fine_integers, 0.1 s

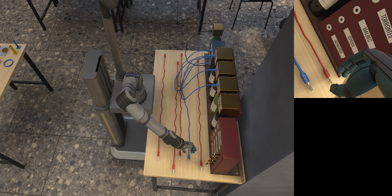R 409 -340 137, 10 -23 -97, 98 19 6, 25, tips 13 21 104, 17 57 105, 4 58 105. Base. Camera 270 -793 1476, -9 52 -85, 100 8 -5
40906,-34021,13707,18641,22357,-1659,2452,1269,2068,10432,1733,5745,10505,372,5815,10492,0,0,0

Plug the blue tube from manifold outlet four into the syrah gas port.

40785,-34895,9455,20855,21695,-1613,2487,1271,2079,10432,1742,5788,10490,375,5814,10488,10,1,1
